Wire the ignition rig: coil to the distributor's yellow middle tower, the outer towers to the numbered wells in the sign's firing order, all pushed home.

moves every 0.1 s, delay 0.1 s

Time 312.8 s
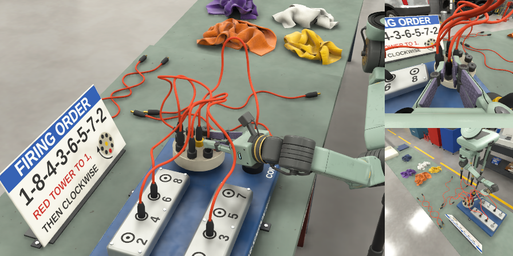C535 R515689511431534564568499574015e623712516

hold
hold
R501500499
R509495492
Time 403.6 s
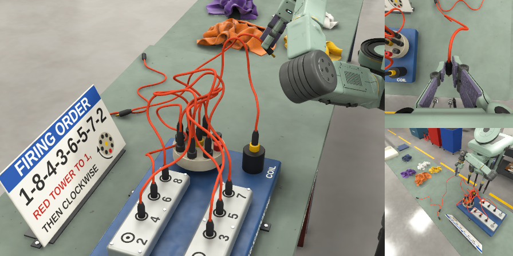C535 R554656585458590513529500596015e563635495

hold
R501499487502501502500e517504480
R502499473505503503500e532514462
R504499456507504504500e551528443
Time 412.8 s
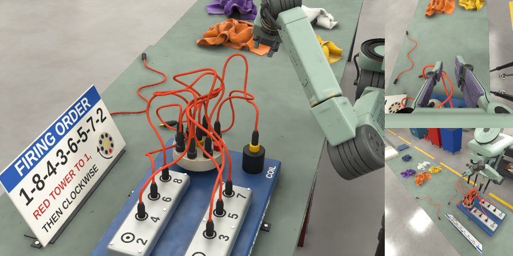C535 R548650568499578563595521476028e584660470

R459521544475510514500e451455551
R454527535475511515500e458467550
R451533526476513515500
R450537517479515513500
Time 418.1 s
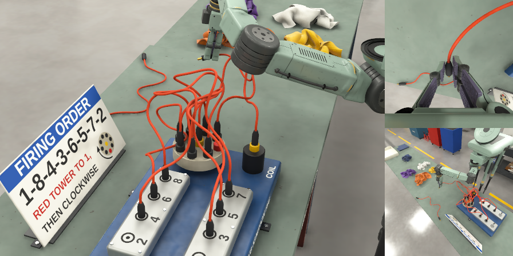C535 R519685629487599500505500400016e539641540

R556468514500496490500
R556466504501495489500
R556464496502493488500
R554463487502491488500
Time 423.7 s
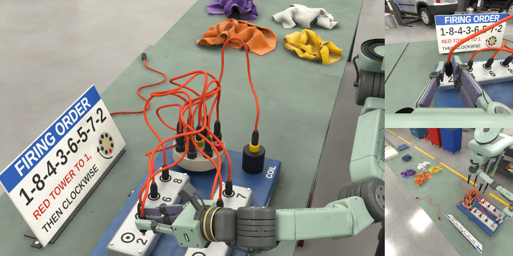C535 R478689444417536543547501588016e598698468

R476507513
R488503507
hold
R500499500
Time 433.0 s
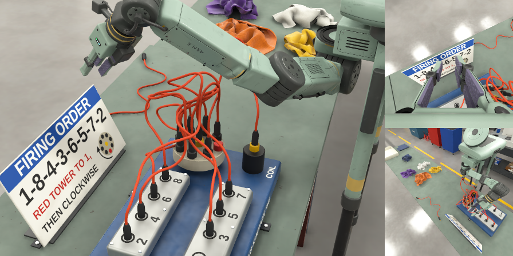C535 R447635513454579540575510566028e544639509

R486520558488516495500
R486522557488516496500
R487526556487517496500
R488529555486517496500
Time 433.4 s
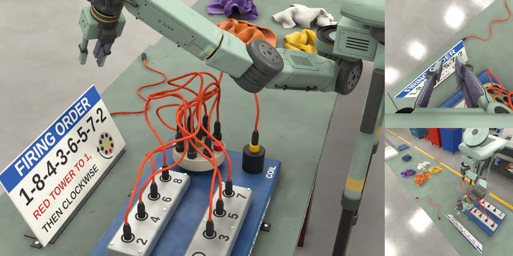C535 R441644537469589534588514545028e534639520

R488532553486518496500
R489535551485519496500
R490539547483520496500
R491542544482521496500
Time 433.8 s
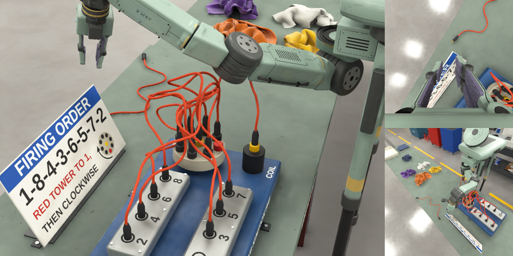C535 R437656557481595523597515520028e527641530

R492546540481522497500
R494550537480522497500
R495552533479523499500
R495552529480522500500
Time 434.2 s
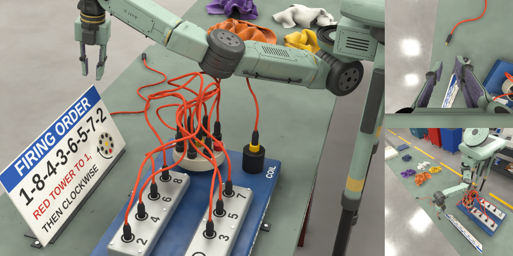C535 R433675574490599499598510485028e519645543

R495551525482520501500
R496549521485517502500
R497542515489513502500
R498539511493510502500
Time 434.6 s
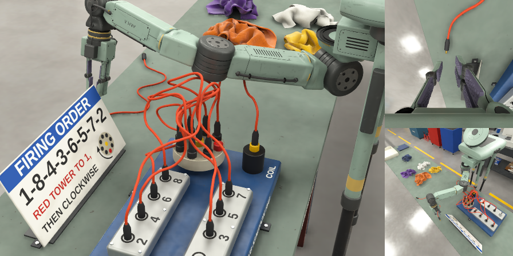C535 R431696585485596477590503456028e515653550

R498532508496506501500
R500524504498503501500e497515499
R500513501
hold
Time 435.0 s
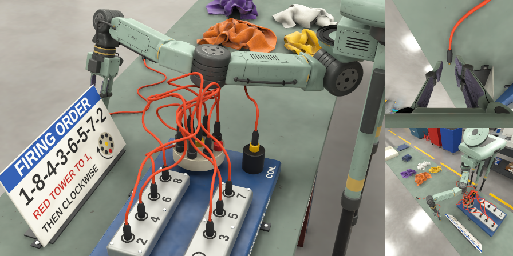C535 R431711588481594471585501447028e513660550

hold
hold
hold
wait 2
R500499500
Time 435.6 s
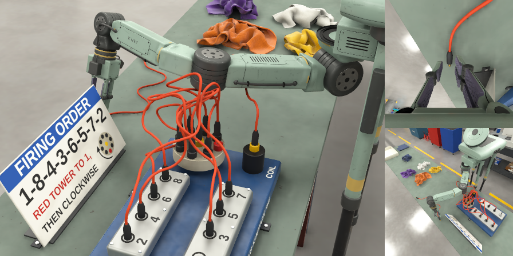C535 R431711588481594471585501447028e513660550

hold
hold
hold
R501512500
R502522500499500500500
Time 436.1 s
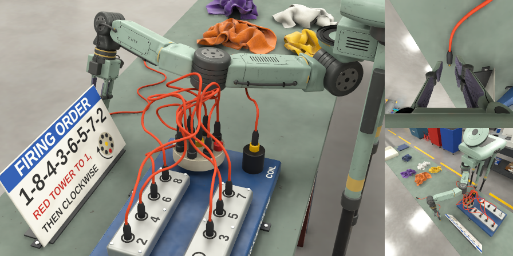C535 R431711588481594471585501447028e513660549

R502524499
R501518500
R500509500
hold
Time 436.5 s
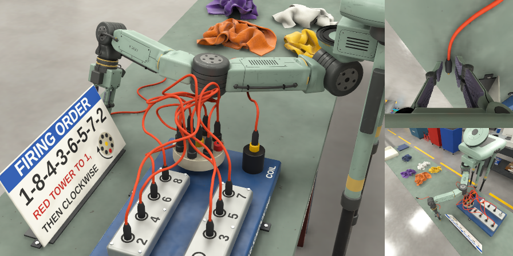C535 R431720588481593470585500447028e513664549

hold
R500500500500500500472
hold
hold
hold
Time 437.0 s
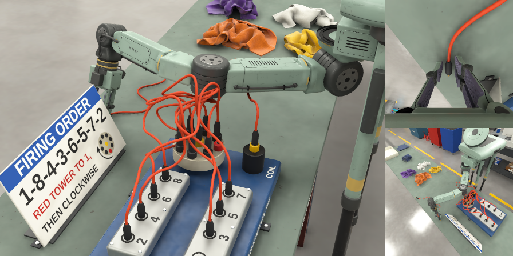C535 R431720588481593470585500447021e513664549

hold
hold
hold
hold
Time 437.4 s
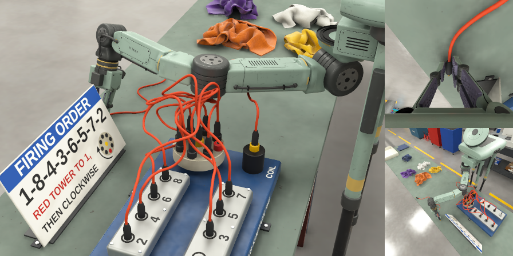C535 R431720588481593470585500447015e513664549

hold
hold
R500484500
R500469500
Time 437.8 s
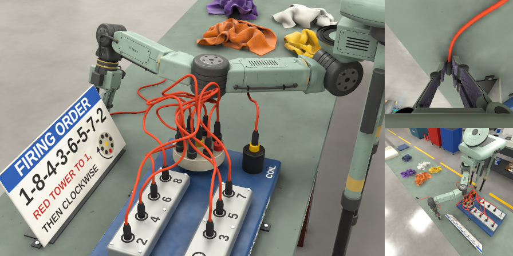C535 R431720588481593470585500447015e513663549

R502459500501499500500
R504458501503497498500
R509452501507493496500
R515445503512489493500
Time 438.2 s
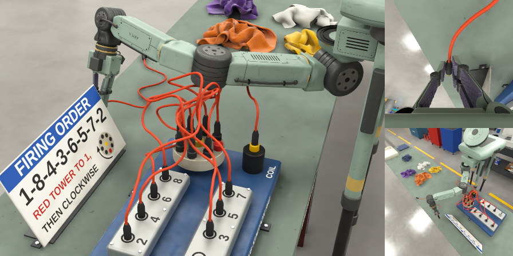C535 R432703588483595473586501449015e514654550

R520441503517485492500
R522438503520482492500
R521442498520481495500
R514463497513488497500
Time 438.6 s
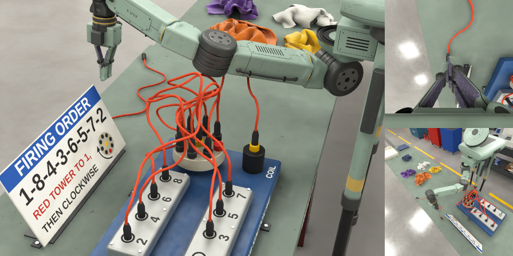C535 R439681589495599491594502466000e516647549

R505487497505495499500
hold
hold
hold
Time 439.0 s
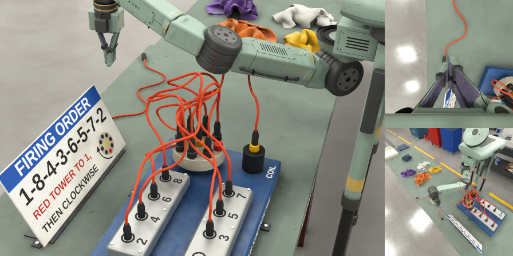C535 R443672588497600502597503477000e518644546

R495510496496502502528
R489522492491504503500
R484536487485506504500
R482543485483507504500
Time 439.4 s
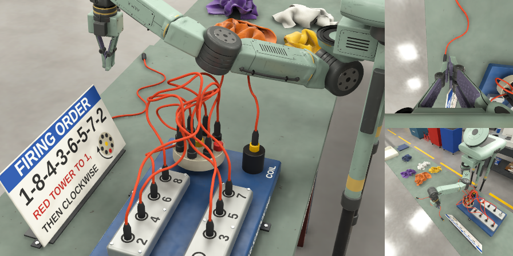C535 R440678586495600494596504474008e517646547

R483548484483507504500
R487548487486506503500
R492546492491504502500
R496543496495502501500
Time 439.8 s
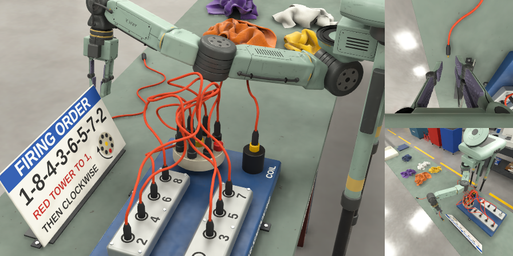C535 R434697580489596473593501464028e515654547

R498535498
R500526499
R500513499
R500504500
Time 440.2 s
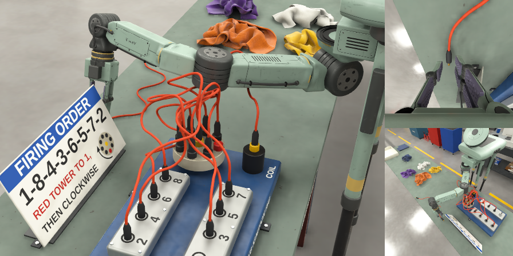C535 R433711579488595470593500463028e514659546

hold
hold
hold
R500511500498500500500
R500522500496499501500
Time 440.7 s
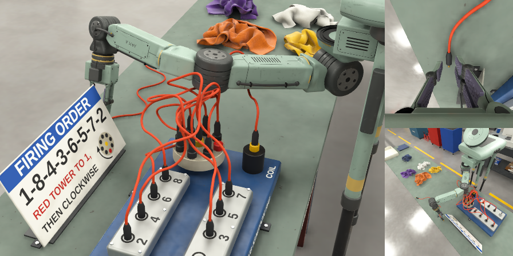C535 R433711579488595470593500463028e514659546

R500524501
R500517500
R500509500
hold
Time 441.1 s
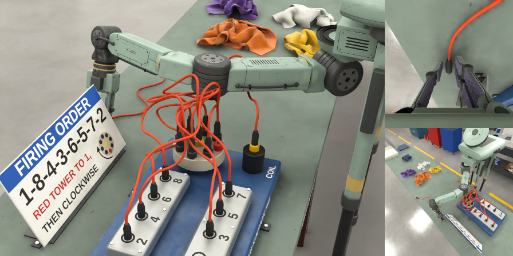C535 R433720579487594467593500464028e514663546

hold
R500501500500500500472
hold
hold
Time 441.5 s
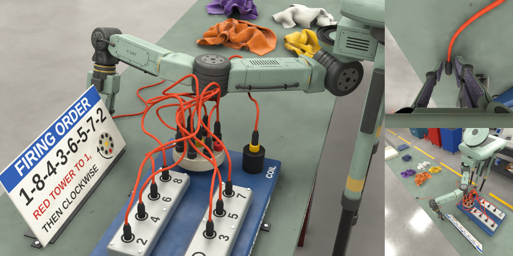C535 R433720579488594467593500464025e514663546

hold
hold
hold
hold
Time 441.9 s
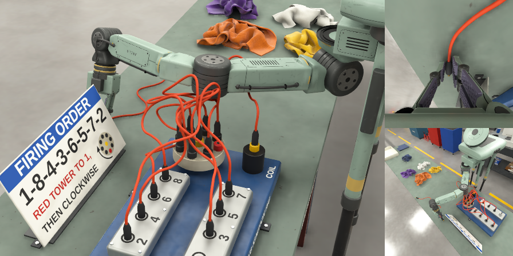C535 R433720580488594467593500464016e514663546

hold
hold
hold
R500486500
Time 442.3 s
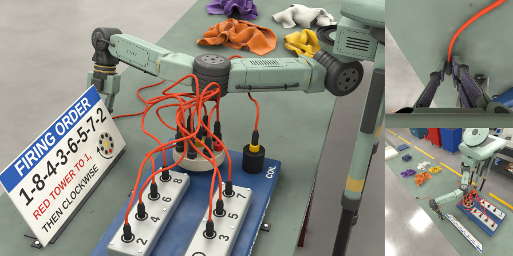C535 R433720580488594467593500464015e514663546

R500470500
R501459501501500500500
R503458502503498499500
R508451505507495497500
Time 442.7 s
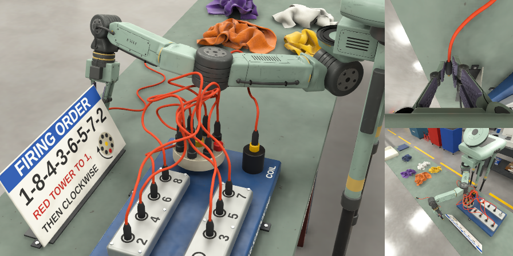C535 R434705580488594469594500465015e515655547

R513446508511492496500
R518440510514490496500e505480500
R520441509516489496500
R521440505518486497500
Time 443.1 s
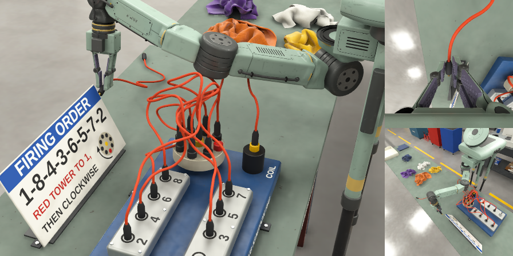C535 R439685583495598483597501476015e516649547

R523440498520484499500
R525444487520483503500
R526447477519481506500
R526452467518480508500
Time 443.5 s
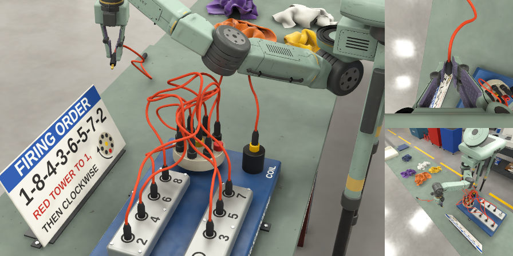C535 R449661581494599510600507499015e522641539

R526457461516480509500
R527462457516482508500
R529464455517484507500
R530467454519486505500
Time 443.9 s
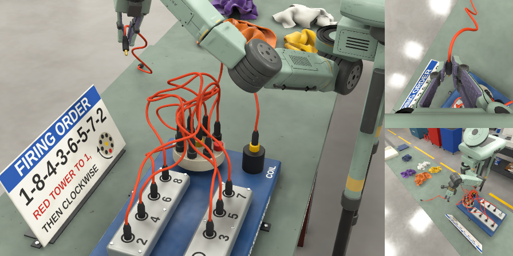C535 R462641562474592531594516532015e541640511

R531469455519487503500
R530472458519489502500e538511468
R529475462519491502500e539508472
R524480468516493501500e531508479
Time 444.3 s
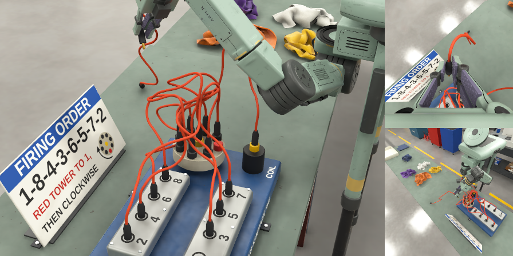C535 R475629545464579549586509550015e558645497

R520484474514494500500e522510485
R515488480511496500500
R510492486508497500500
R505495493
